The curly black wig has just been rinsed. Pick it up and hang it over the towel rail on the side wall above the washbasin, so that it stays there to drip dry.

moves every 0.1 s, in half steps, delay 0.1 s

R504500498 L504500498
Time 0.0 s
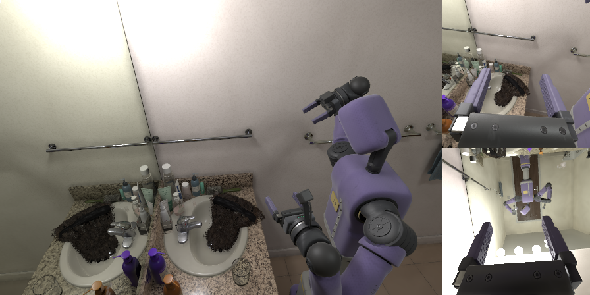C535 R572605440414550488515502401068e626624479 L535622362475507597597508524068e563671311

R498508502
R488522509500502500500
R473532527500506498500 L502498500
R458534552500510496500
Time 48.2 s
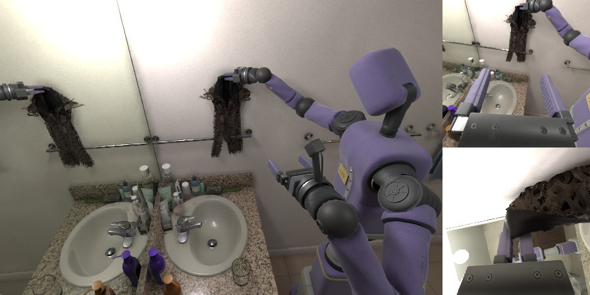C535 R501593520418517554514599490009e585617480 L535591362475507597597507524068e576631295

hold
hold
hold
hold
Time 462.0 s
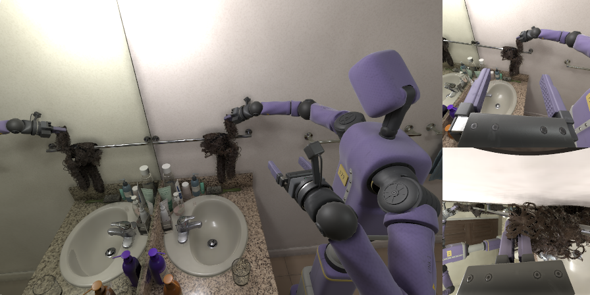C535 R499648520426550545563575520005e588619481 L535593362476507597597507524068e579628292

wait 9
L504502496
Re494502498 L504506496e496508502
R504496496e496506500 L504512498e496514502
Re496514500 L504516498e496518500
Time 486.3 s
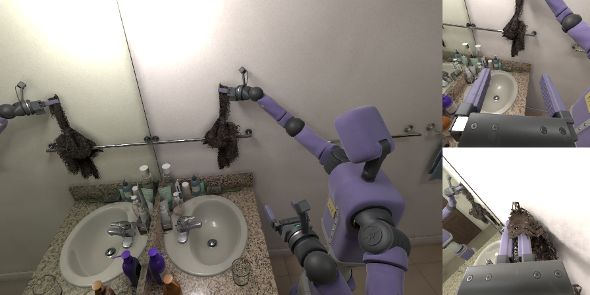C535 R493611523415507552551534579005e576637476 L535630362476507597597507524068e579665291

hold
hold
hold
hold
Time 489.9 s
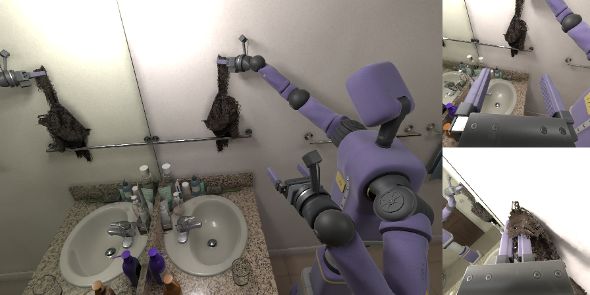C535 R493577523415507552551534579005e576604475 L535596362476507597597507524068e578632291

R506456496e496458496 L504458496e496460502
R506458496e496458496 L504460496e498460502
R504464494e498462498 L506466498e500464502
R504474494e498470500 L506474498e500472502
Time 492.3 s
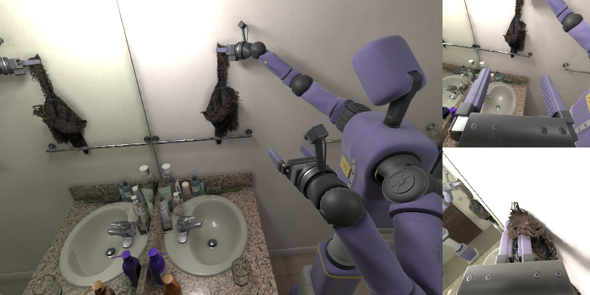C535 R493567524415509551551528581005e577591476 L535584362476507597597507524068e579619291

R504518500511496485500
R504516500507496488500
R504508498504498492500
hold
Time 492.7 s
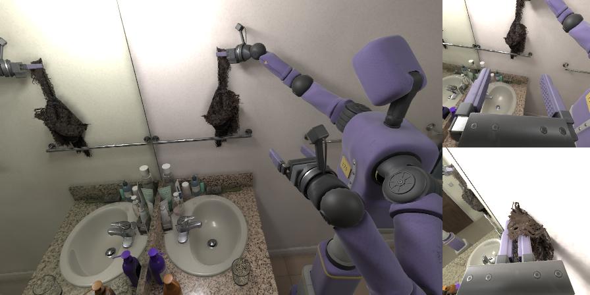C535 R493570524414515549551518584005e577591476 L535584362476507597597507524068e579619291

hold
hold
hold
hold
hold
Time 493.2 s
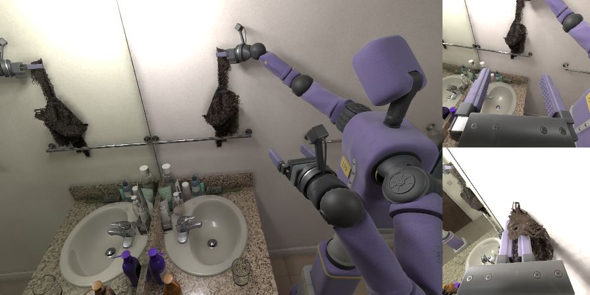C535 R493571524414515549551517584005e577591476 L535584362476507597597507524068e579619291

hold
hold
R506500498
hold
hold
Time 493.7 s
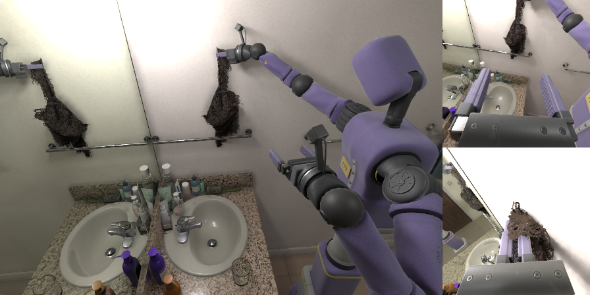C535 R493571524414515549551517584005e577591476 L535584362476507597597507524068e579619291

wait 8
R504504498
R504512498
R506516500
R506516500
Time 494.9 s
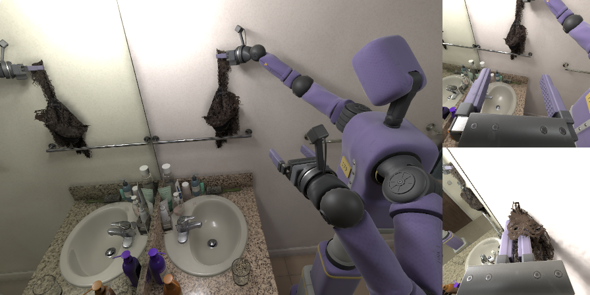C535 R493573524414515549552517584005e577592476 L535584362476507597597507524068e579619291

R504518498
R504518498
R504516498
R504514500
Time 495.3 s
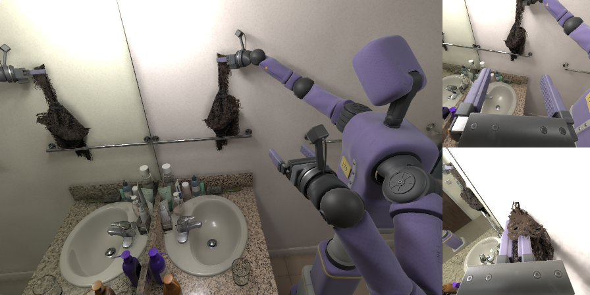C535 R493577524414515549552517584005e579594478 L535584362476507597597507524068e579619291

hold
hold
hold
hold
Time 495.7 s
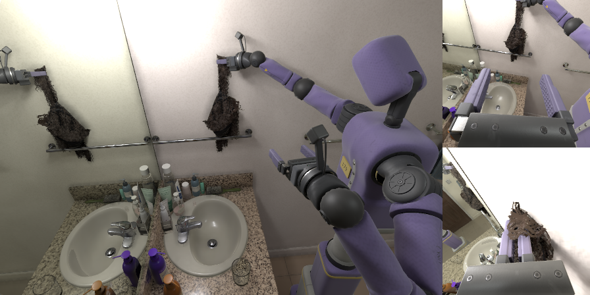C535 R493578524414515549551517584005e580595478 L535584362476507597597507524068e579619291

hold
hold
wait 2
R506508498
R506518498
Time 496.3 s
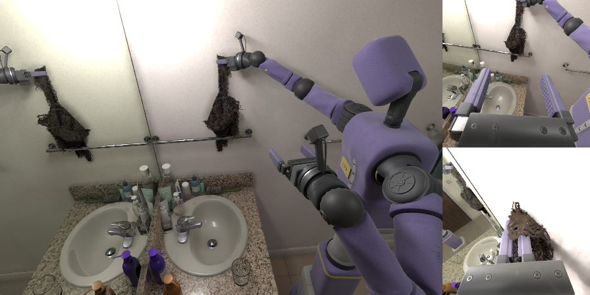C535 R493578524414515549551517584005e580595478 L535584362476507597597507524068e579619291

R504522500
R504524500
R504526498
R504526498
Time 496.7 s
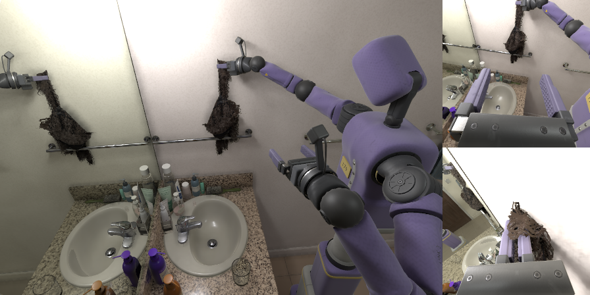C535 R494584524414515549551517584005e582598479 L535584362476507597597507524068e579619291

R504526500
R504528500
R504532498498502498500
R504534500496504496500
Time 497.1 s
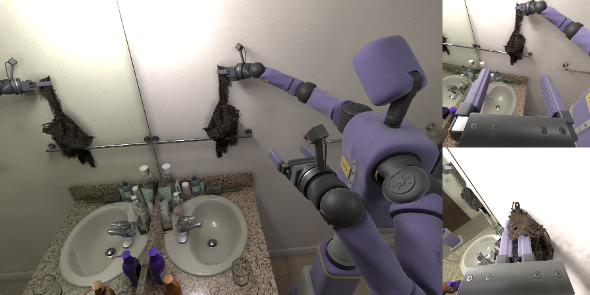C535 R493590524414515549552517584005e584600480 L535584362476507597597507524068e579619291

R506534500496502496500
R506534498496502498500
R504534498496502498500
R504534500496502496500
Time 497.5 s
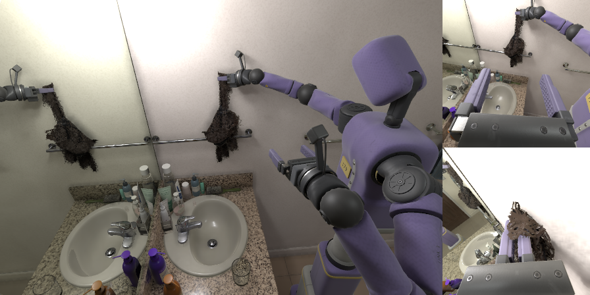C535 R494598524416519551554519582005e585602481 L535584362476507597597507524068e579619291

R504534500496502496500
R504534498498502496500
R504532498498502496500
R506526500496502498500
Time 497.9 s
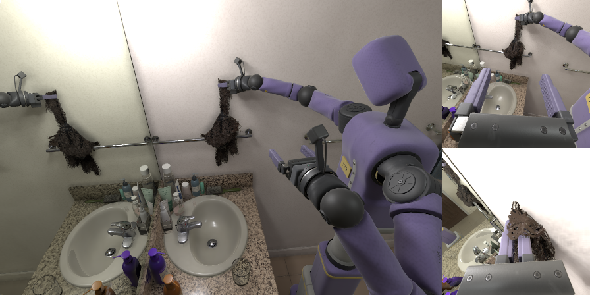C535 R493606524417522551555519581005e586604481 L535584362476507597597507524068e579619291

R506514500
hold
R504498498
hold
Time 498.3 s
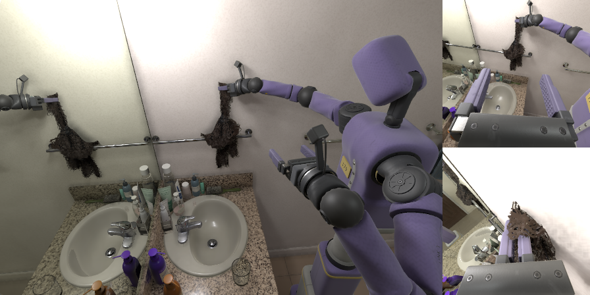C535 R494609524417524551556520581005e586605481 L535584362476507597597507524068e579619291

hold
hold
hold
hold
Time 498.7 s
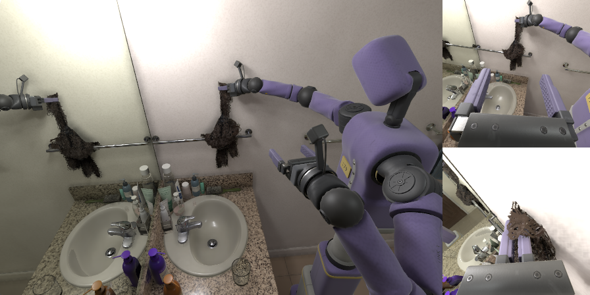C535 R494609524417524551556520581005e586605481 L535584362476507597597507524068e579619291

hold
hold
hold
hold
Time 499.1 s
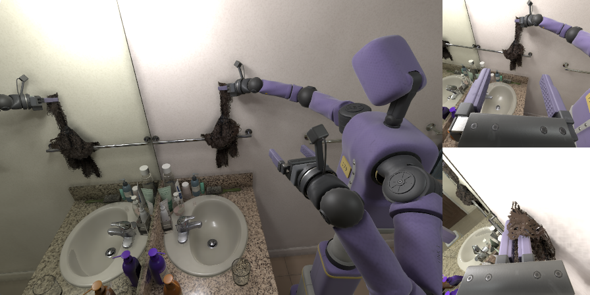C535 R494609524417524551556520581005e586605481 L535584362476507597597507524068e579619291

hold
hold
hold
hold
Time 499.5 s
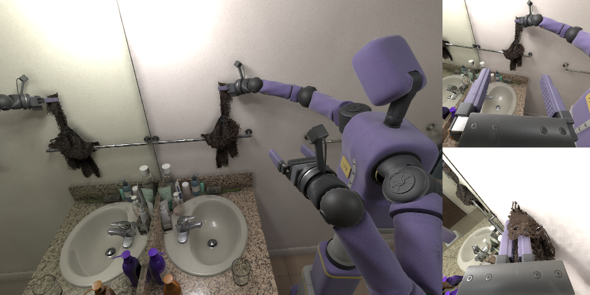C535 R494609524417524551556520581005e586605481 L535584362476507597597507524068e579619291

hold
hold
hold
hold
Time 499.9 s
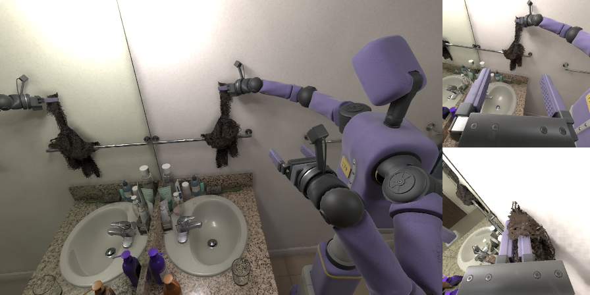C535 R494609524417524551556520581005e586605481 L535584362476507597597507524068e579619291

hold
hold
hold
hold
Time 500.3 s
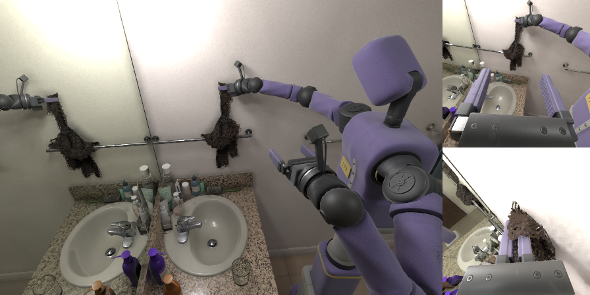C535 R494609524417524551556520581005e586605481 L535584362476507597597507524068e579619291

hold
hold
hold
hold
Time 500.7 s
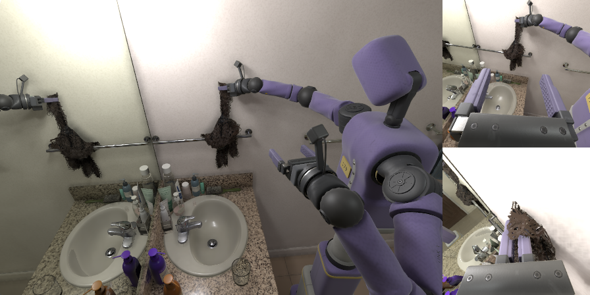C535 R494609524417524551556520581005e586605481 L535584362476507597597507524068e579619291

hold
hold
hold
hold
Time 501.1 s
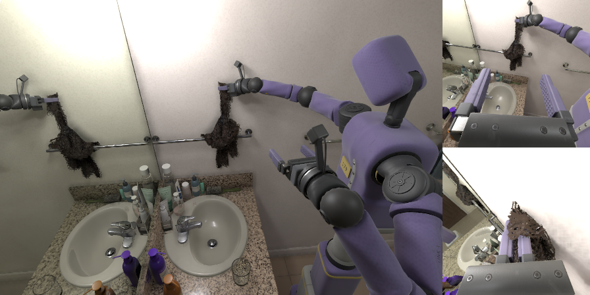C535 R494609524417524551556520581005e586605481 L535584362476507597597507524068e579619291

hold
hold
hold
hold
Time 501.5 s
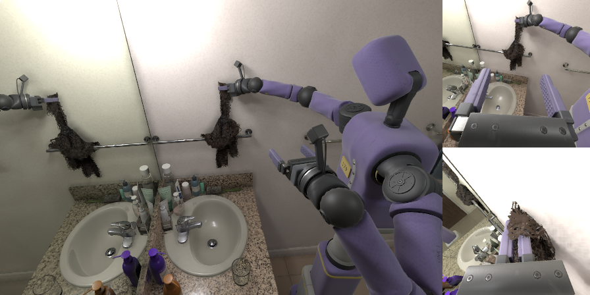C535 R494609524417524551556520581005e586605481 L535584362476507597597507524068e579619291

hold
hold
hold
hold
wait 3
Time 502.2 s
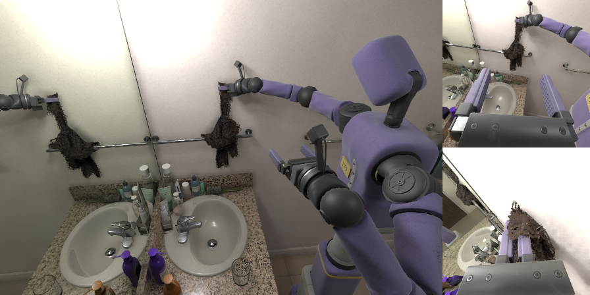C535 R494609524417524551556520581005e586605481 L535584362476507597597507524068e579619291

hold
hold
hold
hold
hold
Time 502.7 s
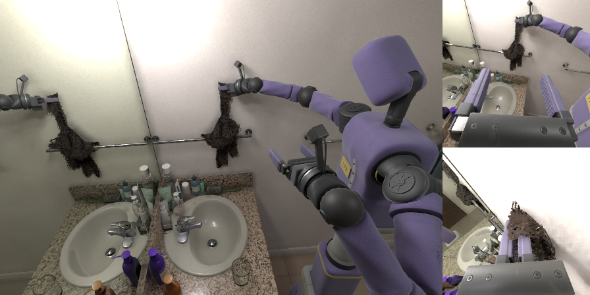C535 R494609524417524551556520581005e586605481 L535584362476507597597507524068e579619291

hold
hold
R504508498500502498500
R506518498498502496500
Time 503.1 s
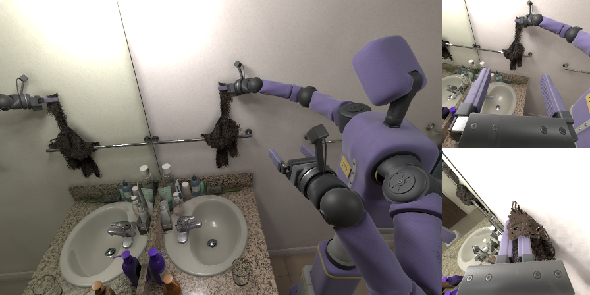C535 R494609524417524551556520580005e586605481 L535584362476507597597507524068e579619291

R506524498496502496500
R506528500496502496500
R506528498496502494500
R506528498494502494500
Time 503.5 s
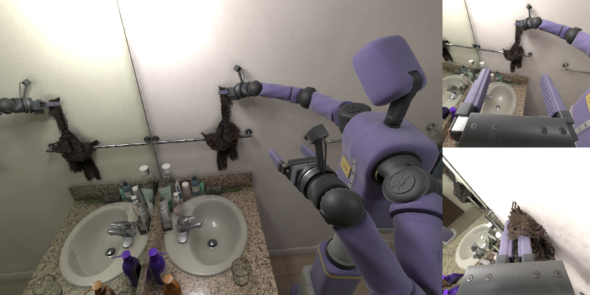C535 R494615524419528552557521579005e586606481 L535584362476507597597507524068e579619291

R506528498494502496500
R506528498496502496500
R506528498496502494500
R508528498496502494500
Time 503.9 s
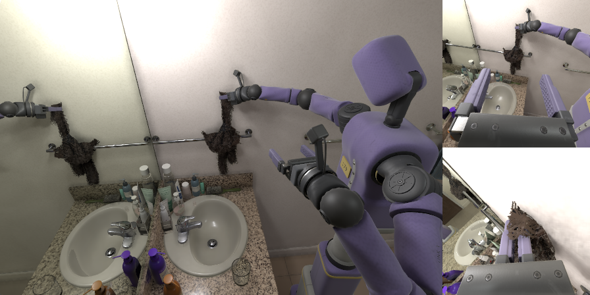C535 R495621524421533551559522578005e586607481 L535584362476507597597507524068e579619291

R508524498496500496500
R506520498496500498500
R504512498
hold
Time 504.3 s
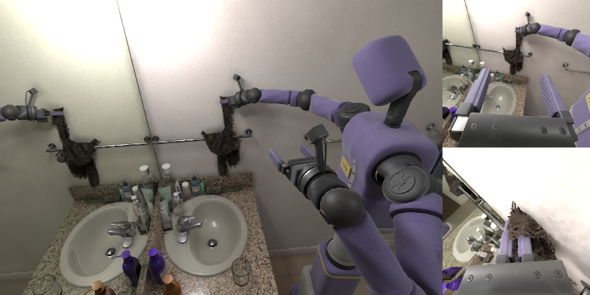C535 R495627524422536551560523577005e586608481 L535584362476507597597507524068e579619291

hold
hold
hold
hold
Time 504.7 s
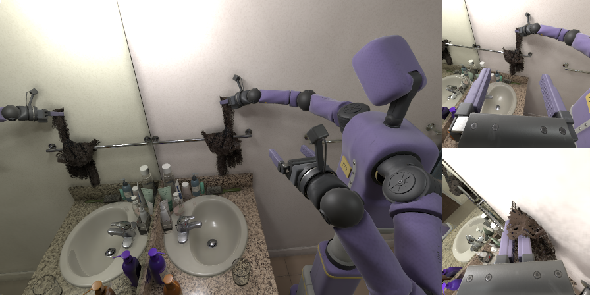C535 R495627524422536551560522577005e586609481 L535584362476507597597507524068e579619291

hold
hold
hold
hold
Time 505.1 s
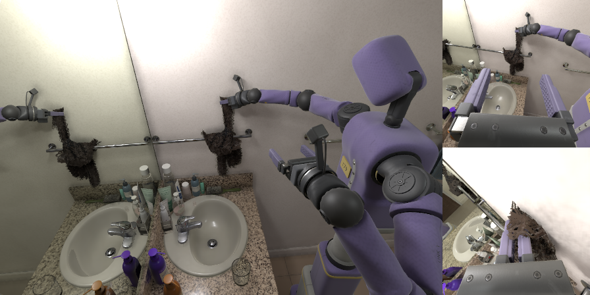C535 R495627524422536551560522577005e586609481 L535584362476507597597507524068e579619291

hold
hold
hold
hold
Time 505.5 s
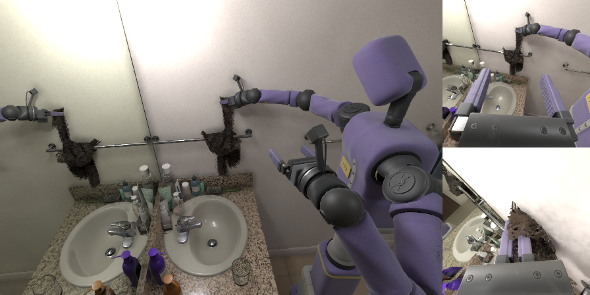C535 R495627524422536551560522577005e586609481 L535584362476507597597507524068e579619291

hold
hold
hold
hold
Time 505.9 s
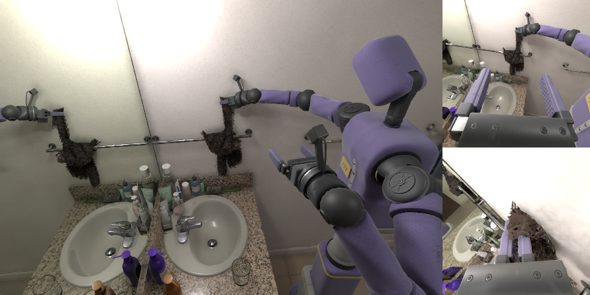C535 R495627524422536551560522577005e586609481 L535584362476507597597507524068e579619291

hold
hold
hold
hold
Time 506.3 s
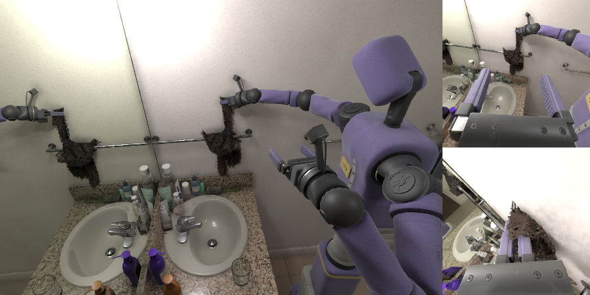C535 R495627524422536551560522577005e586609481 L535584362476507597597507524068e579619291

hold
hold
hold
hold
